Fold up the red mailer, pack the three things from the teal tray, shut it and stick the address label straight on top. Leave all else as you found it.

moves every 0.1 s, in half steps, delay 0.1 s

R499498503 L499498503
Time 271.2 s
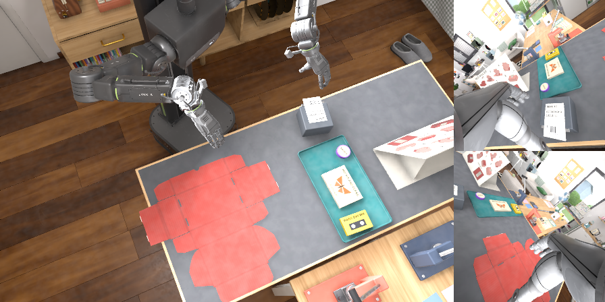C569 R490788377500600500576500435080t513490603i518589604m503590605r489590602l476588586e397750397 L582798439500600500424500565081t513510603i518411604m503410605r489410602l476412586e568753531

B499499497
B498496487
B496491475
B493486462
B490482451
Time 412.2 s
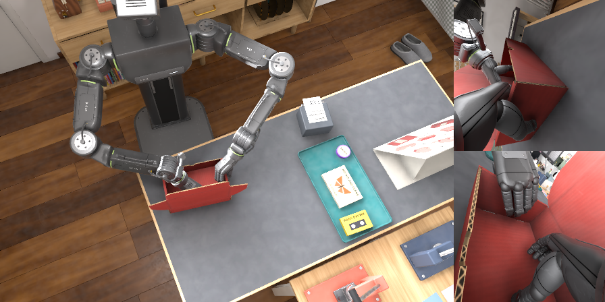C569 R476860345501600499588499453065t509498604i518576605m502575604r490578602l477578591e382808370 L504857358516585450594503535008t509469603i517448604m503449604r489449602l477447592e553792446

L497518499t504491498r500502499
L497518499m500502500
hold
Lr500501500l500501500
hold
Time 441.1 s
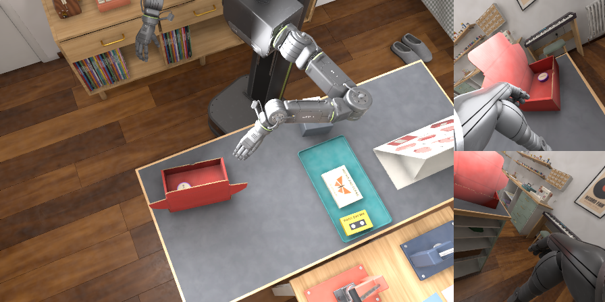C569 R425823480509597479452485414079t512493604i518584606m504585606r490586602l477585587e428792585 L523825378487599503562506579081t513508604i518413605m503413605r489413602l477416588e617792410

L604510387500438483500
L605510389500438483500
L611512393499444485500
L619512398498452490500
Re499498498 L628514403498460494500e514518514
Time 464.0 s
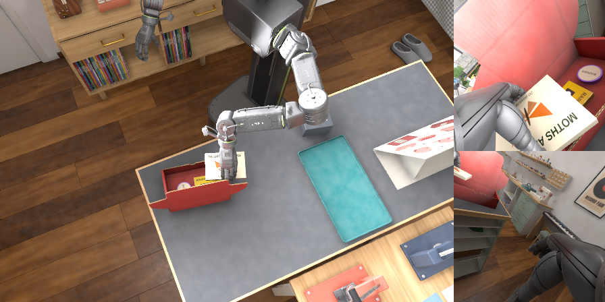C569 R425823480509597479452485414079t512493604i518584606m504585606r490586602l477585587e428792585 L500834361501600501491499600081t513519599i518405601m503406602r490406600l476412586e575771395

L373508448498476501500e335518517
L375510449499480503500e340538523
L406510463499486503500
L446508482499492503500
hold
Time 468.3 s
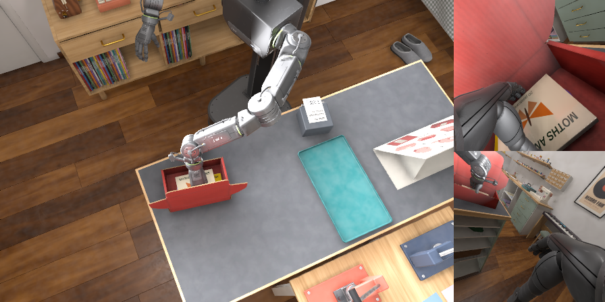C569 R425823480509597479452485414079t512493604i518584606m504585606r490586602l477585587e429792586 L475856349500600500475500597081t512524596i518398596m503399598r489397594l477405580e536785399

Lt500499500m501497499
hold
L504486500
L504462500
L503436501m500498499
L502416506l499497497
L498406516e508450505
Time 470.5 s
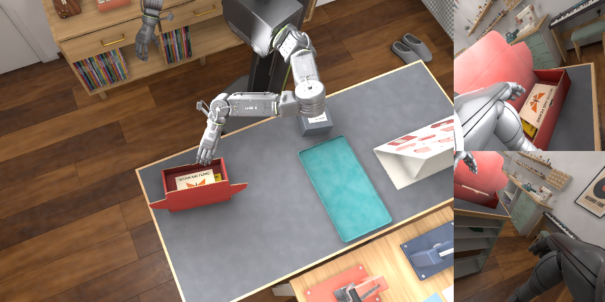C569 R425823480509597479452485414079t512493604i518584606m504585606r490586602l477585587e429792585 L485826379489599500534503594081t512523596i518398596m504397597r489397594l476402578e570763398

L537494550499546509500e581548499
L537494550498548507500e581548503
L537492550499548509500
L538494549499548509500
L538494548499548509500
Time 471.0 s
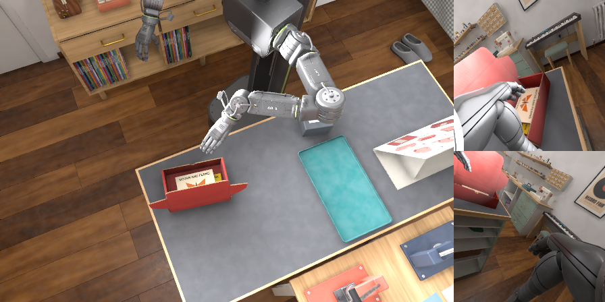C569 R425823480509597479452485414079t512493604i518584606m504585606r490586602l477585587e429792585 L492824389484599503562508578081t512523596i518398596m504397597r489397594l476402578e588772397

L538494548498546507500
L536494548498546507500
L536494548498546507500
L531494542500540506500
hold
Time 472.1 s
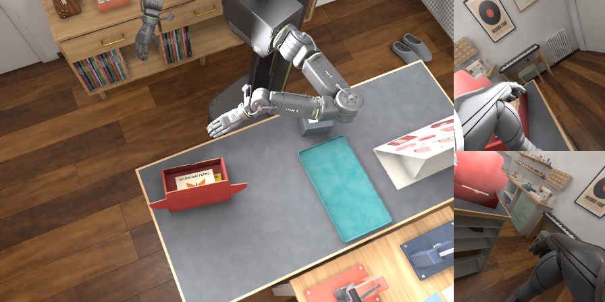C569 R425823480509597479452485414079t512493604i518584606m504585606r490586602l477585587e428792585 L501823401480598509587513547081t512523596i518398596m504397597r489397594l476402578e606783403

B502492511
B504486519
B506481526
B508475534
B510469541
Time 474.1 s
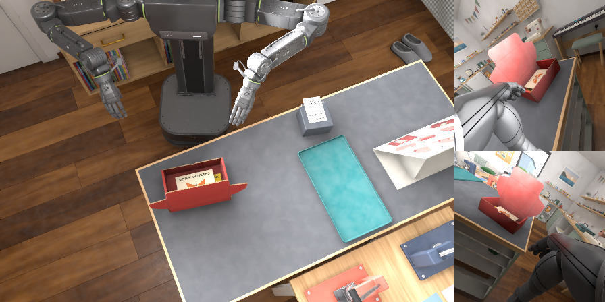C569 R403823415522597492531485406079t512493604i518584606m504585606r490586602l477585587e328792488 L513823418480598491525513596081t512523596i518398596m504397597r489397594l476402578e582783496

B520443579
B519445575
B518448571
B517452566
B516456561
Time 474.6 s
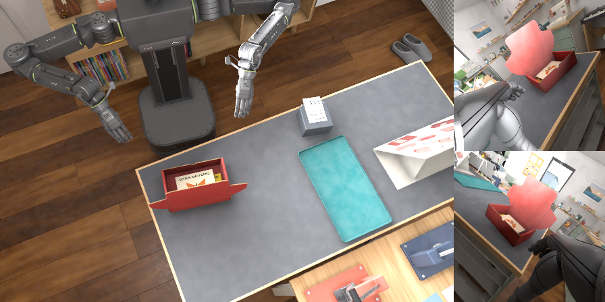C569 R409823392523597498556485419079t512493604i518584606m504585606r490586602l477585587e316792441 L513823425483598486496513599081t512523596i518398596m504397597r489397594l476402578e558783520

B514460555
B512465548
B510470541
B508475534
B506481527
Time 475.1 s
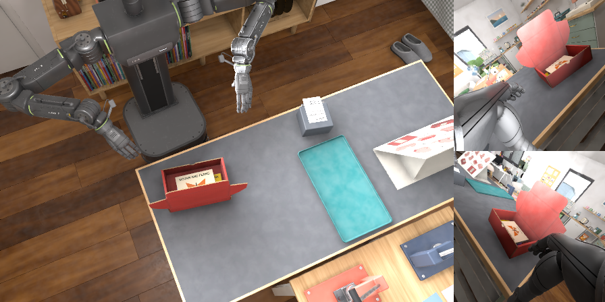C569 R416823376523597503571485431079t512493604i518584606m504585606r490586602l477585587e316792407 L513823429486598483477513597081t512523596i518398596m504397597r489397594l476402578e538783531

B504486519
B502492511
hold
hold
hold
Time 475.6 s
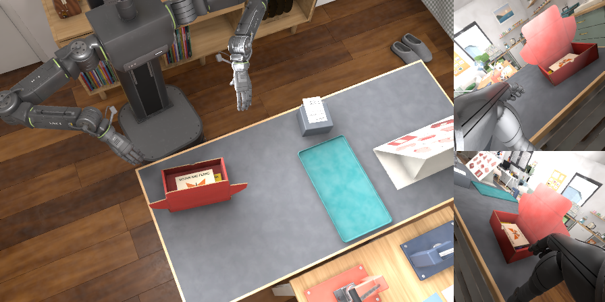C569 R419823372523597504575485436079t512493604i518584606m504585606r490586602l477585587e317792397 L512823431487598482472513595081t512523596i518398596m504397597r489397594l476402578e531783535

hold
hold
hold
Lt500500501i499501501m500501501
Lt502497503i499505504m500503503r500501501
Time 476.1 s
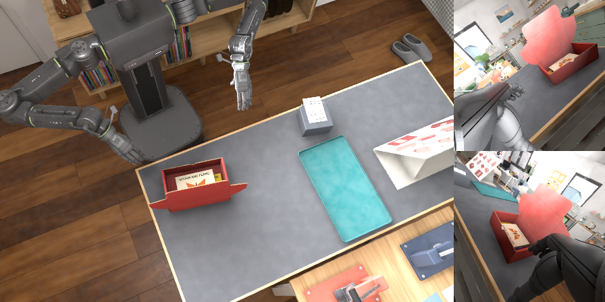C569 R420823373523597504575485436079t512493604i518584606m504585606r490586602l477585587e317792397 L512823431487598482472513595081t512523596i518398596m504397597r489397594l476402578e531783534

Lt502492505i500509506m500508505r500505504l500502502
Lt501489506i500511507m500511507r500508505l500506505
Lt501491505m500510506r500508505l499506505
Lr500509504l499506504
Lt499497501i500502501r500506503l500504503
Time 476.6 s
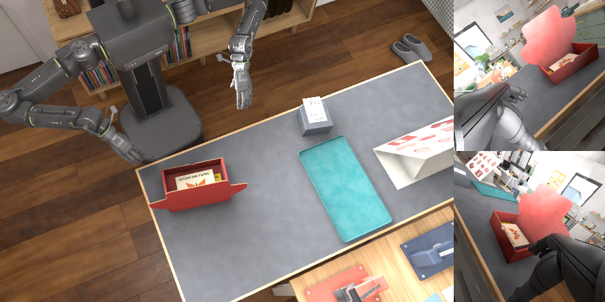C569 R420823373523597504575485436079t512493604i518584606m504585606r490586602l477585587e317792397 L512823431487598482472513595081t514513602i518409603m504407604r489404599l476407582e531783534

Ll500503502
hold
R500500500t500498500i500504499m499502500r500502500l499502499 L499500498t499500500l500502501
R522518485499512496500t500497499i500505498m499504499r500504500l499503498 L509504467494502500500
R550542463498526494500t500497499 L518510424485506501500l501501501
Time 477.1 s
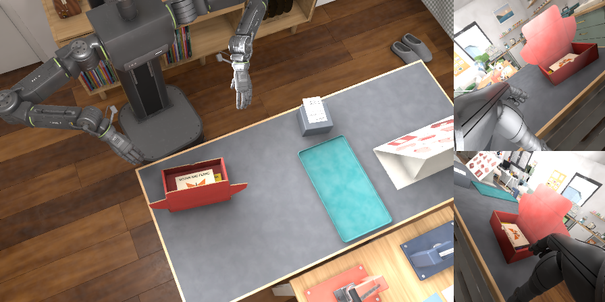C569 R420823372523597504575485436080t512492604i518586605m503586606r490587602l477586587e317792397 L512823431487598482472514595081t513511603i518411604m504410606r489410602l476412585e531783534

R573562446497536493500l500502499 L529516386477510502500l501501501
R585574437496538491500 L532522367473512502500
R583576444496532491500 L533522363473512502500l500499500e513484390
R576578458497522493500 L532520366470512501500e507494386
R556568474 L532518366470510501500e501502382
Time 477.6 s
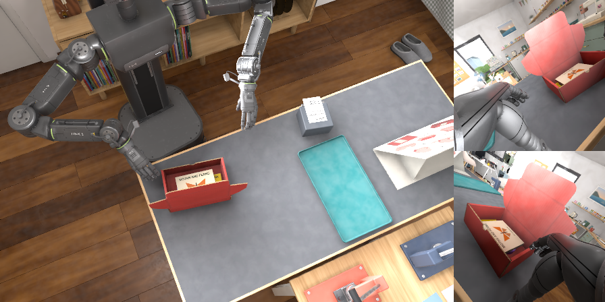C569 R435837361527596498558481421080t512489603i518589604m503589605r490590602l476588586e331797387 L518827407484594469478527594081t513511603i518411604m504410606r489410602l477413586e534779518

R535556486497506497500 L532520366470510501500
R517538494 L531522364471510503500
L535522362471510503500e462476345
Rm500501501 L538514361473508502500e443470336
R500510500503500501500 L541502358478508498500e432490340
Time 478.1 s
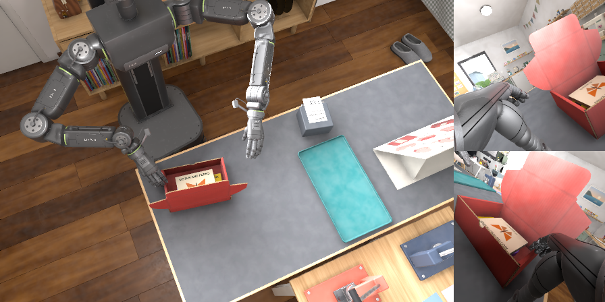C569 R441845359529595494554478419080t512489603i518589604m503590604r490590602l476588586e339803383 L524832379478586454484544589081t513511603i518411604m504410606r489410602l477413586e532777491

Rm500500502 L541492358e424520347
L534484360493502498500e416546355
L494482389e436544400
R502510499m500500502 L444488427e469532452
L434492478497500499500e509516507
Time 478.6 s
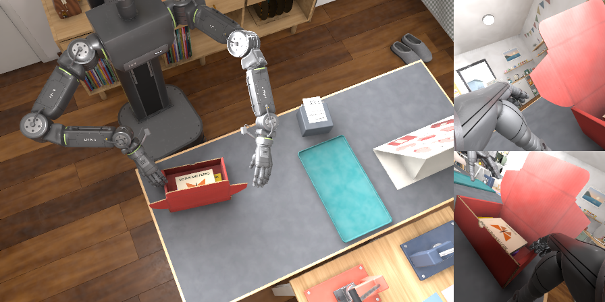C569 R441845358530595493554477419080t512489603i518589604m504591605r490590602l476588586e339803383 L529830352477583449488550586081t513511603i518411604m504410606r489410602l477413586e517778461

L452494525497504499500e532498539
Rm499498502 L471496554497512499500
L471500565498518501500
L464500561500522500500
L456498553500524500500i503501501
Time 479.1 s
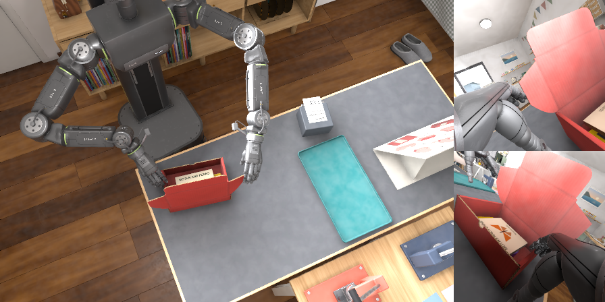C569 R441844358530595493554477419080t512489603i518589604m502590605r490590602l476588586e339803383 L520829358474582449492551586081t513511603i515410604m504410606r489410602l477413586e522779467

Rm501499501 L452500536500524500500i504501501
Rm501498501 L448500516500526500500
L444500494500526500500i504500500
L444500477500526500500
L448500464500524500500e468508450
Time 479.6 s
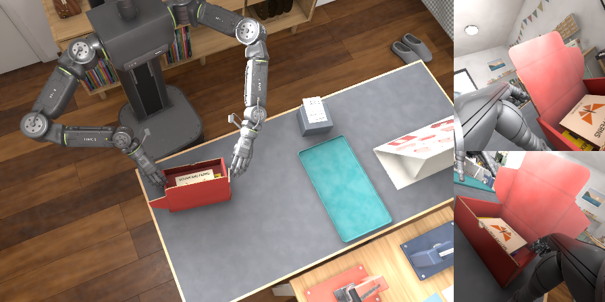C569 R441844358530595493554477419080t512489603i518589604m503591605r490590602l476588586e339803383 L510829363466582453507551585081t513511603i518413605m504410606r489410602l477413586e524777471

L456502457500522500500i502497499e464518445
L464500458e468520450
L473502463500508500500i501496499e473520457
Rm500497501 L480500471i501496499e481516473
L488500481i500497499
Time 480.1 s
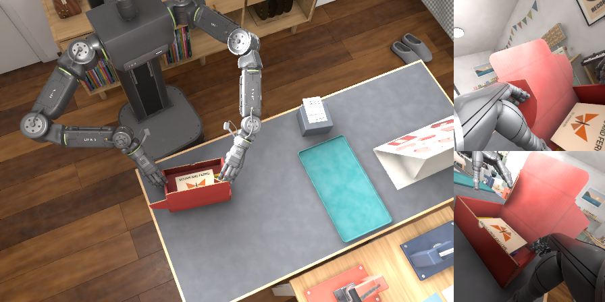C569 R441844358530595493554477419080t512489603i518589604m504590605r490590602l476588586e339803383 L501829355461582458517551584081t513510603i519412605m504410606r489410602l477413586e517779461

L494500490500500500500i500497499
hold
Li499498499
Rm500496501 Lm499499499
Rm500496502 L502500499
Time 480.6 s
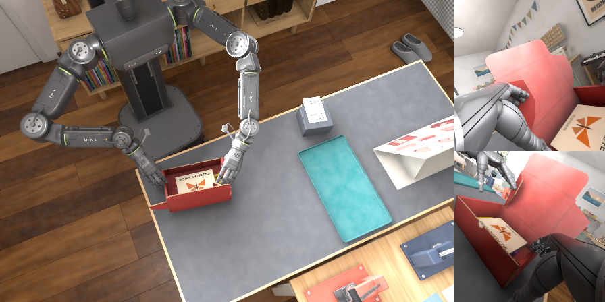C569 R441844358530595493554477419080t512489603i518589604m504591605r490590602l476588586e339803383 L500829353461582458517551584081t513510603i518410604m504411606r489410602l477413586e516780459

hold
Li500498499m500499500
Rm500495502
hold
Li500498499
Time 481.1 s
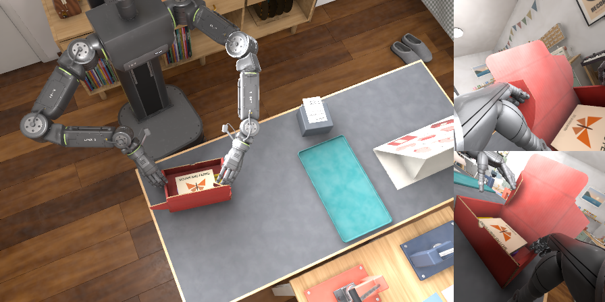C569 R441844358530595493554477419080t512489603i518589604m504590605r490590602l476588586e339803383 L500829353461582458517552584081t513511603i518412605m503411605r489410602l477413586e516780459

Li500498499
hold
Lm500498500
Li500497499
hold
Rm499494501
hold
hold
Rm500494502
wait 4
Lm501499500
hold
hold
Rm499493503
hold
hold
Lm500498500
hold
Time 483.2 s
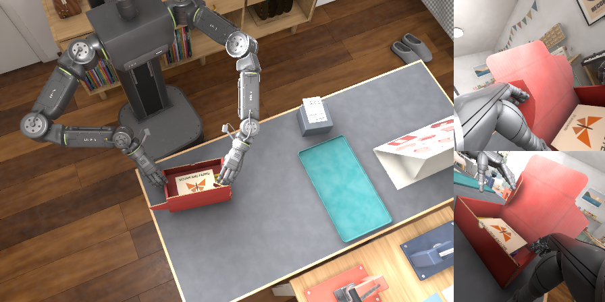C569 R441844358530595493554477419080t512489603i518589604m503590606r490590602l476588586e339803383 L500829353461582458517551584081t513510603i518412605m504411605r489410602l477413586e516780459

hold
Rm500493501
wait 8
Lm499498499
hold
hold
hold
hold
hold
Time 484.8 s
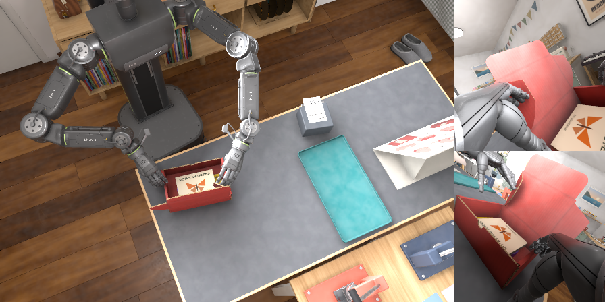C569 R441844358530595493554477419080t512489603i518589604m503590605r490590602l476588586e339803383 L500829353461582458517551584081t513510603i518412605m503410605r489410602l477413586e516780459

hold
Lm500499500
hold
hold
Rm500492502
hold
L500502500
Lm501498500
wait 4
Lm500499501
L500500500
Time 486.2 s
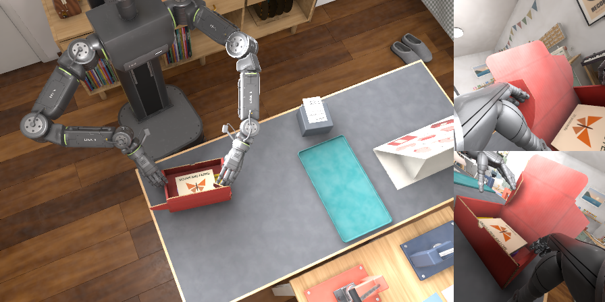C569 R441844358530595493554477419080t512489603i518589604m503590605r490590602l476588586e339803383 L500829353461582458517552584081t513510603i518412605m504410605r489410602l477413586e516780459

hold
Rm499492502
Lm500500499
hold
hold
hold
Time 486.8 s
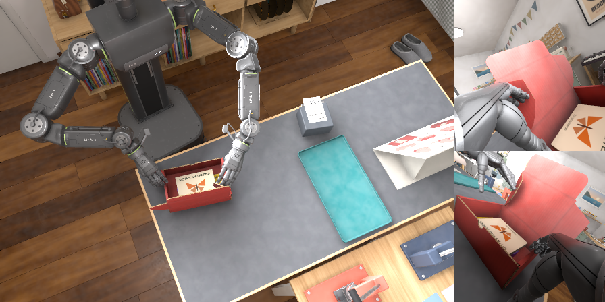C569 R441844358530595493554477419080t512489603i518589604m503590605r490590602l476588586e339803383 L500829353461582458517552584081t513511603i518412605m504411605r489410602l477413586e516781459

L501500504m499499500
L511500522500498500500
Rm500492502 L525500542500494500500
L541500555500486500500
L555500558502478499500i500498499
L566500549502474499500m501500500
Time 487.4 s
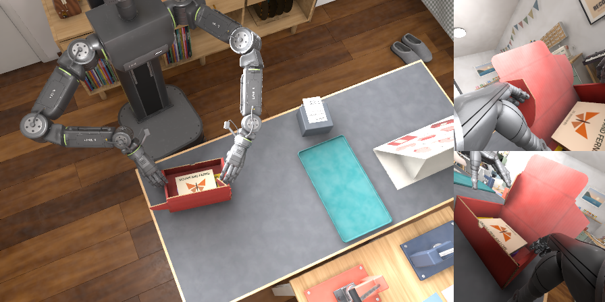C569 R441844358530595493554477419080t512489603i518589604m504590605r490590602l476588586e339803383 L504829358462582456514552584081t513511603i518412605m503410605r489410602l477413586e520779464

L570500537502474499500
L554500522500482500500i500498499
hold
hold
hold
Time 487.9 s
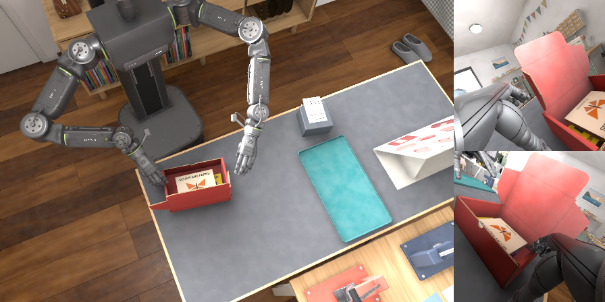C569 R441844358530595493554477419080t512489603i518589604m503590605r490590602l476588586e339803383 L516829364470582451501551586081t513511603i518414605m504410605r489410602l477413586e526779474

hold
Rm499491502
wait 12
Rm500491502
hold
Rm500491503
hold
hold
hold
hold
Rm500491501
hold
Rm500492501
hold
hold
hold
hold
hold
hold
hold
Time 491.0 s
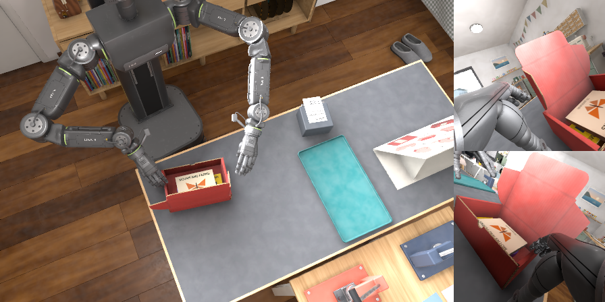C569 R441844358530595493554477419080t512489603i518589604m504590605r490590602l476588586e339803383 L516829364470582451501551586081t513511603i517414605m504410605r489410602l477413586e526779474

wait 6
R473482496503502501500 L490508519514502497500
R447456486499504496500 L480518538525504493500
R436444467489510489500 L471524554537504490500
R437448454480516482500m500504499 L468524562538504487500
R445460442474522476500m500507499 L468528555538504487500e462430480
R455470434470524473500 L469536542534504489500e470458477
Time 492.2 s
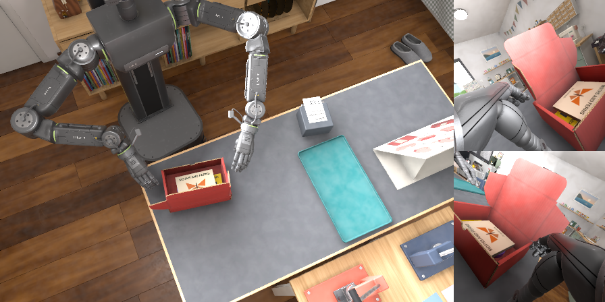C569 R433837353534593487549471418080t512489603i518589604m503583607r490590602l476588586e330800387 L512833371473590466505537593081t513511603i517414605m504410605r489410602l477413586e523768474

R468474422474522476500 L468548517525504493500e476492466
R483476410477518479500 L468554495516502496500e482518460
R502476390484512487500m500501499 L476552488
R524476384e550502468 L485542489
R556480423 L494526496
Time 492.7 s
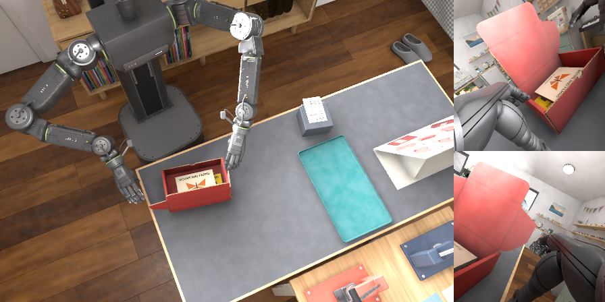C569 R427832335545583467531450419080t512489603i518589604m503589606r490590602l476588586e327801390 L506843375477596482508521597081t513511603i517414605m504410605r489410602l477413586e518766468

R579486478
R562492527498496501500 Li500496499
R528498551498492501500 Li500495499m499501501
R501500564500486500500 Lm499502501
R494502573500482500500 L496508501
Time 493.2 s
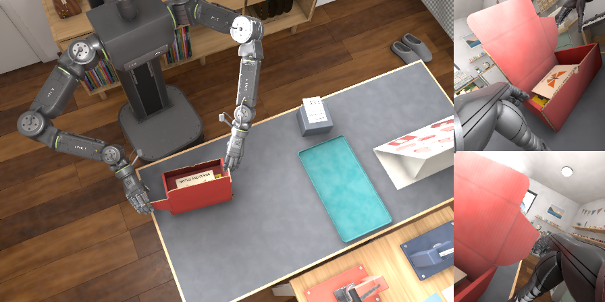C569 R437829329546582465531449420080t512489603i516590603m503590605r490590602l476588586e336802384 L505845374477595480508522597081t513511603i518411604m503409604r489410602l477413586e519768468

R503500574500478500500 Li500499500
R515500567500476500500i503498501 Lm501503502
R530500555500476500500i503498501
R543500539501476502500
R555498521500476500500i503499500e531494481 Li500501500
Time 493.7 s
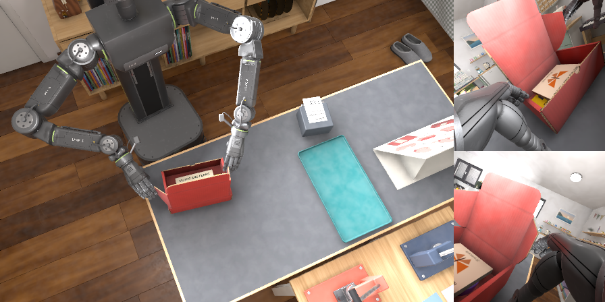C569 R438829342550582472541448425080t512489603i517589604m503590605r490590602l476588586e332802387 L505845374477595480508522597081t513511603i518410604m503409605r489410602l477413586e519769468

R560498507500476500500e543494477 Lm500504502
R562498493500476500500i503500500
R559498486500478500500i502499501 Lm499505502
R550498481500484500500i502497501
R540500482
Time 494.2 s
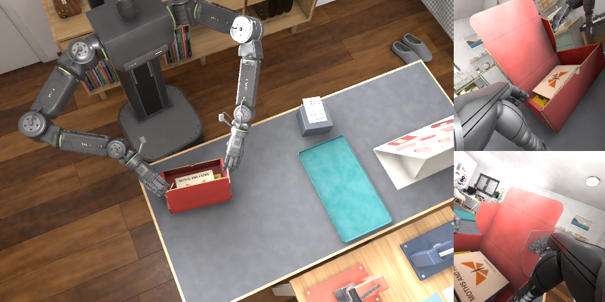C569 R450829344554582481553449432080t512489603i518587605m503590605r490590602l476588586e339802383 L505845374477595480508522597081t513511603i518411604m504409605r489410602l477413586e519769468

R528500485i501498500 Lm499506501
R518500491i499503499
Ri498505499
R506500498i498505499 Lm499507502
Rm501502500
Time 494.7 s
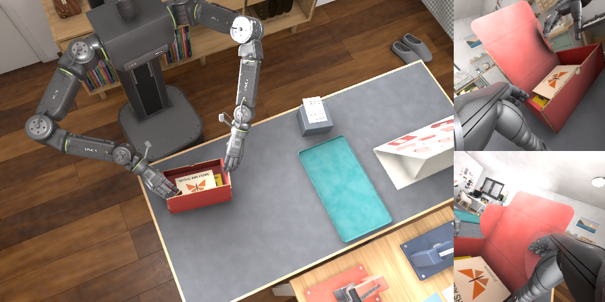C569 R455829341555582483555449434080t512489603i519586605m503588605r490590602l476588586e345801381 L505845374477595480508522597081t513511603i518411604m504409605r489410602l477413586e519769468

Lm498507502
Ri500502499
Lm498508502
Ri500502499m500502500
hold
Lm499508502
hold
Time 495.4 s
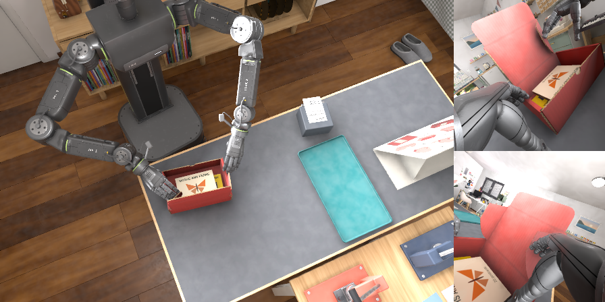C569 R456829341555582482555449434080t512489603i518589604m503589605r490590602l476588586e345802380 L505845374477595480508522597081t513511603i518411604m503409605r489410602l477413586e519769468

hold
Lm499509502
Ri500499500
Ri500498500
Ri500499501m500502500
Ri500501500
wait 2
Lm500510502
Rm501502500
